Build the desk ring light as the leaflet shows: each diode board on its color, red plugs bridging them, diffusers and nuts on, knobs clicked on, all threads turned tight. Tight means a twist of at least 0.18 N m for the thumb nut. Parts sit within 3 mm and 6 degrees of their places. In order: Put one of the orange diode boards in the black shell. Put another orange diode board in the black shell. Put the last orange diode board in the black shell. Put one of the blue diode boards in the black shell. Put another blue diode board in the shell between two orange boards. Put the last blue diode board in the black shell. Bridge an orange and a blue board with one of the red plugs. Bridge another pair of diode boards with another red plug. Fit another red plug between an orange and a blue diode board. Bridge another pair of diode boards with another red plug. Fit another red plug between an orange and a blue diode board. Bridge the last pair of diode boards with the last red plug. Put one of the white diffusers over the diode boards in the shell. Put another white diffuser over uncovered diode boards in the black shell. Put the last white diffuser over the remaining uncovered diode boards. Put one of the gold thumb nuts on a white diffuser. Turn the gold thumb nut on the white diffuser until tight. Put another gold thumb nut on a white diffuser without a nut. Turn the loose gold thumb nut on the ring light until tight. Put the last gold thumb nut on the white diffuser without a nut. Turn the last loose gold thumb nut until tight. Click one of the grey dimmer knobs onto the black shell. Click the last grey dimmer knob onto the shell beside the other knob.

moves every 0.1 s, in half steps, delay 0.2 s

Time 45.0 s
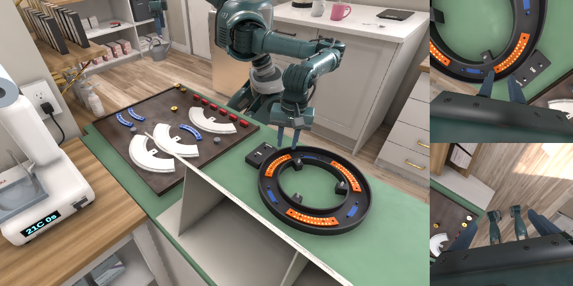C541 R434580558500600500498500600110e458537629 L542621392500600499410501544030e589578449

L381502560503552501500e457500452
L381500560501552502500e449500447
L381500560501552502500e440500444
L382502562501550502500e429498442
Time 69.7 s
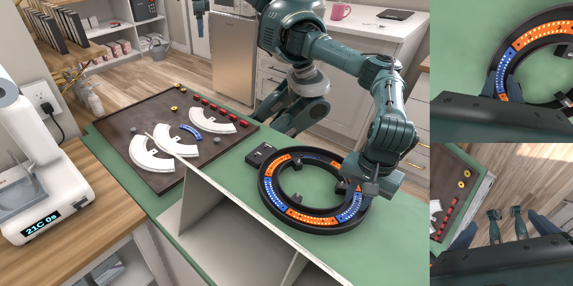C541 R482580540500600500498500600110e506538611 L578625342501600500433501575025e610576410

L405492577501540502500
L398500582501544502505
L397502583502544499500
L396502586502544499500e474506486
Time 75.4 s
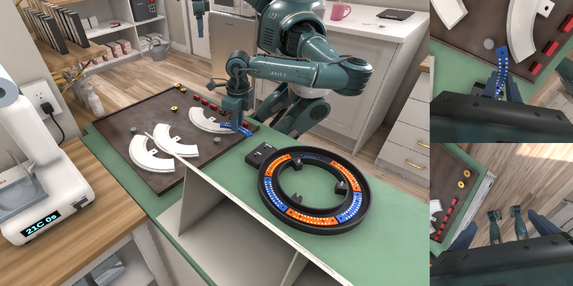C541 R481580540500600500498500600110e506538611 L518620410500600500555500583020e596576404

L611500457499482498500e599508549
L610500456500482500500e592508556
L610500456502480499500e584512559
L607504458500482500500
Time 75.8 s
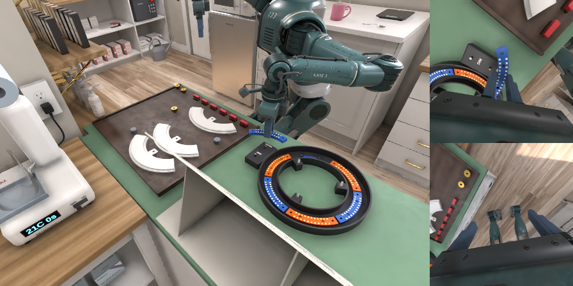C541 R482580541500600500498500600110e506538611 L542620400500600499543501590020e618578415

L596516463499484498500
L578526468499486498500
L547532480
L520530491500496500500e512512514
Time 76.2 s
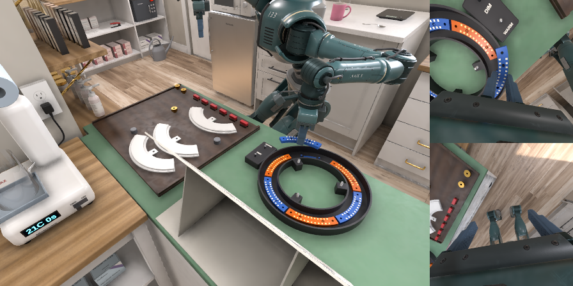C541 R482580541500600500498500600110e506537611 L564622392500600500531500595020e631579426

L506518498
hold
hold
hold
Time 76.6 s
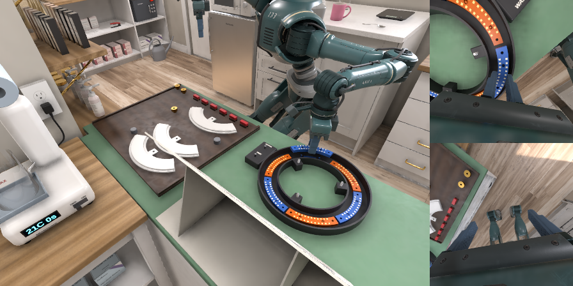C541 R481580540500600500498500600110e506538611 L568628390500600500528500596020e633580428

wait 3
L499504496
L499508491499502498500
L498518494
L499524498500500500500
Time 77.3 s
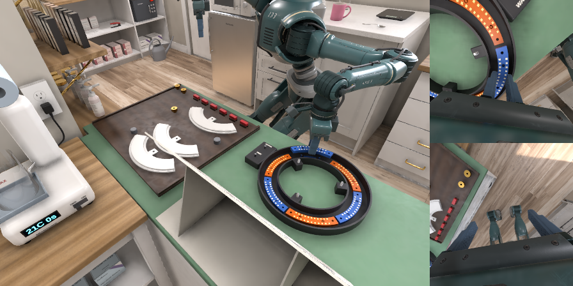C541 R482580541500600500498500600110e506538611 L568628389500600500529500596020e633580427

L501522502
L501518502
L500514500
L500512500
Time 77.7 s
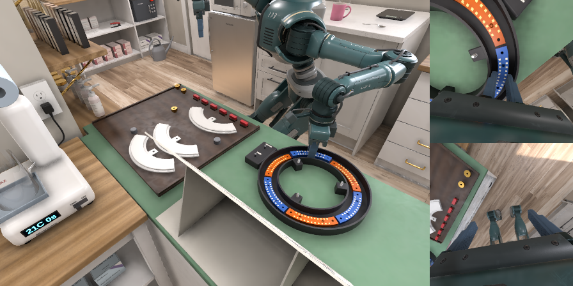C541 R482580540500600500498500600110e506538611 L568633389500600500529500596020e633581428

L500508500
hold
hold
L500500500
hold
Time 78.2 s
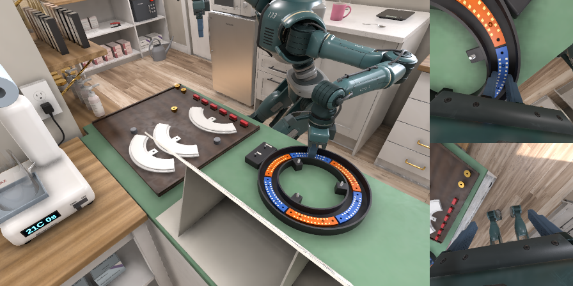C541 R482580541500600500498500600110e506538611 L568634389500600500529500596020e633581428

hold
hold
L500500500500500500510
L500500500500500500505
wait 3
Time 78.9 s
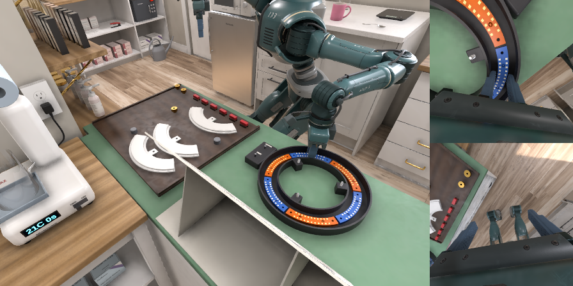C541 R482580541500600500498500600110e506538611 L568634389500600500529500596025e633581428

hold
L500486500
L498468501
L490446510500504500500
L476434521500508500500
L446450549500518500500e479494476
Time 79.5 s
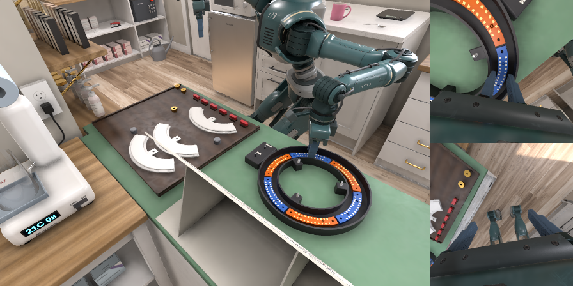C541 R482580540500600500498500600110e506538611 L568628390500600500529500596025e632579427

L422478573500528500500e462500463
L406494586500532500500e444498451
L403498588502532499495e434496443
L408500585503532501500e423492444
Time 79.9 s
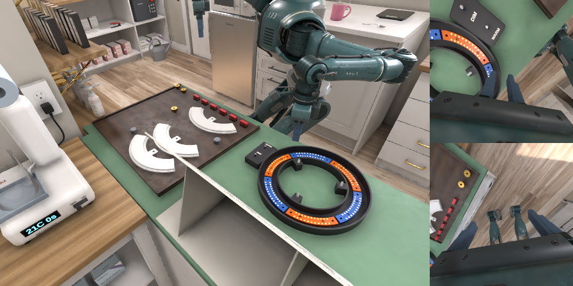C541 R482580541500600500498500600110e506538611 L553621403500600499546501589025e625578420

L415502580503530501500e418494447
L435500561501522502500
L458502541501514502500
L470500528501510502500
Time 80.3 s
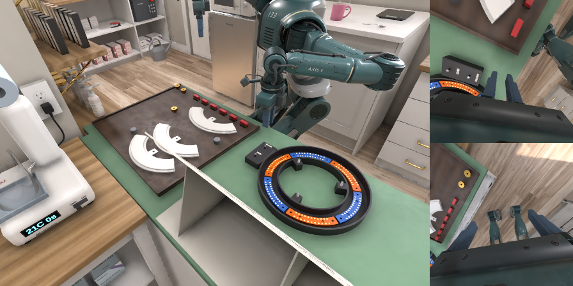C541 R481580540500600500498500600110e506537611 L535621419500600499563500577020e609576409

L472500526500510500500
L458502538500514500500
L446504549500518500500
L453508542500516500500
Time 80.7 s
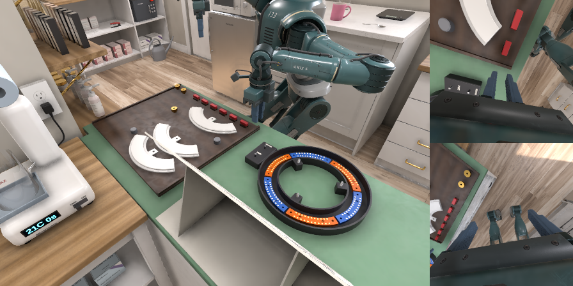C541 R482580540500600500498500600110e506537611 L528621426500600499570500572020e600575406

L469510529501510502500
L485506513501506502500
L495502503
hold
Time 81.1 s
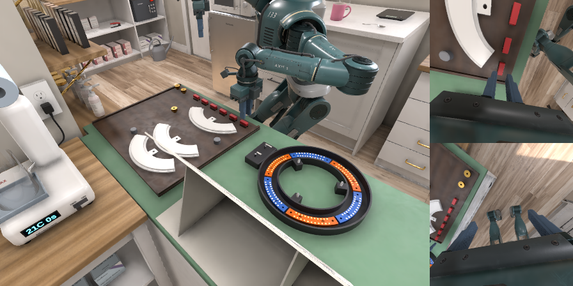C541 R482580541500600500498500600110e506537611 L521623433500600500576500565020e589574403

hold
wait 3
L500508500502498499500
L500518500
L497526499
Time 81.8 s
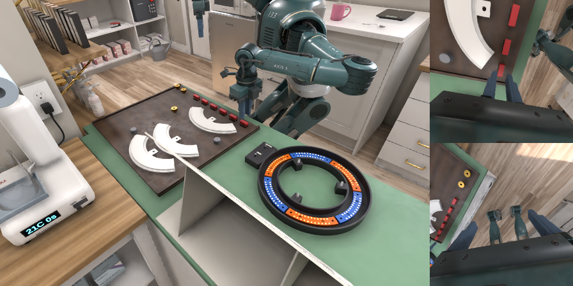C541 R482580541500600500498500600110e506537611 L521623433500600500576500566020e589574403

L497530499
L498528501
L500522500
L500512500
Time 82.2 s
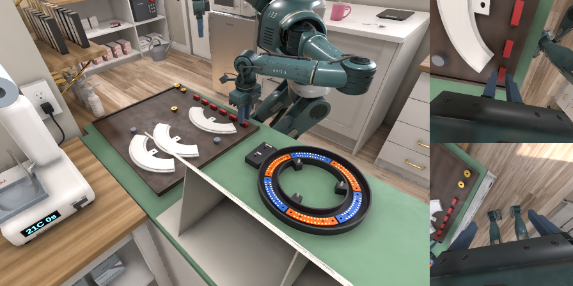C541 R482580541500600500498500600110e506537611 L520629433500600500575500566020e589574403

L500506500
L500504500
hold
L500500500500498500500
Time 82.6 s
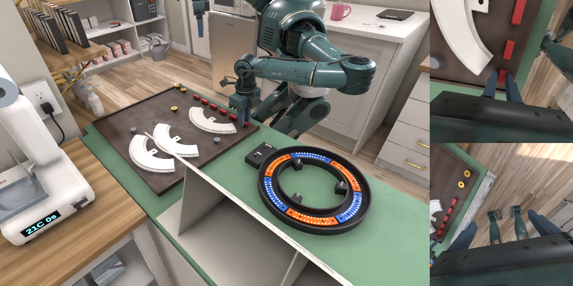C541 R482580541500600500498500600110e506537611 L520631433500600500575500566020e589574403

L500500500500498500480
hold
hold
hold
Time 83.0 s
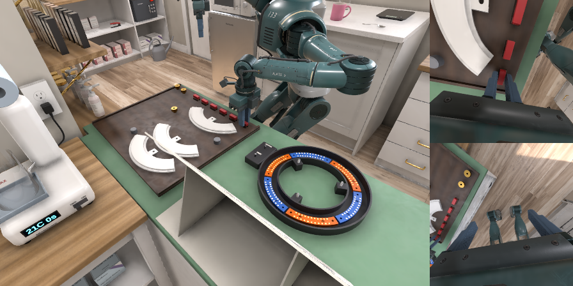C541 R482580541500600500498500600110e506537611 L520631433500600500575500566013e589574403

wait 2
L500484500
L501468497e503506501
L505450482e512510504
L508440458
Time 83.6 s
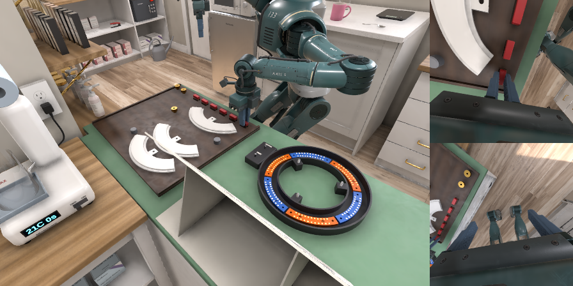C541 R481580540500600500498500600110e506538611 L520629433500600500575500566012e589574403

L514452425
L520474399
L523492382498498501500
L525498374e535504512
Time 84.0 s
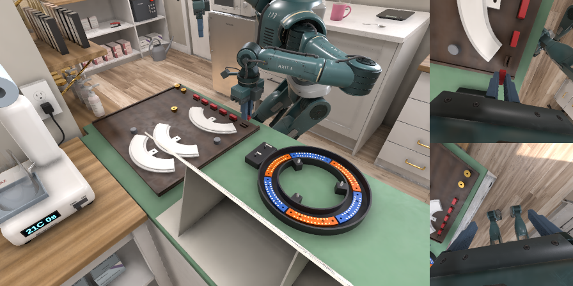C541 R482580541500600500498500600110e506538611 L522619421500600501575499566012e596575404

L527500373497498499500e520508508
L527502373497498499500e509504503
L525502374497498499500e500498500
L525500371497498499500e491498497
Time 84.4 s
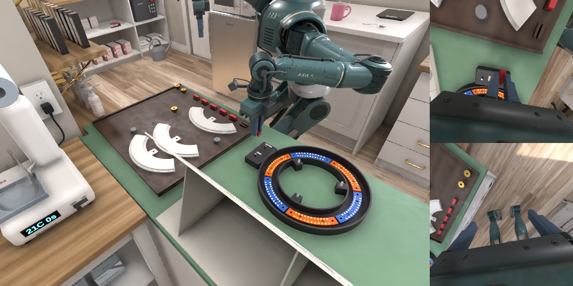C541 R482580540500600500498500600110e506538611 L528618396500600501574499567012e601576406

L524500372e477496491
L524502372497498499500e466496489
L525502374
L524506379496498501500
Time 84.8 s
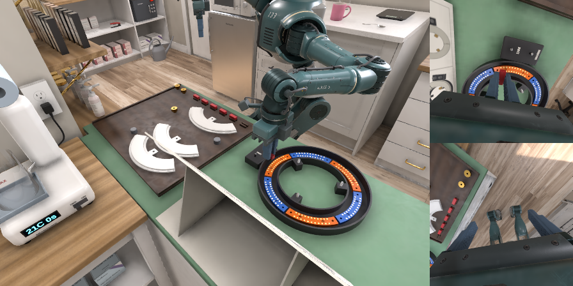C541 R482580541500600500498500600110e506538611 L533618369500600502573499568012e597575405

L521520393
L517532411
L509538443496500498500
L504534473
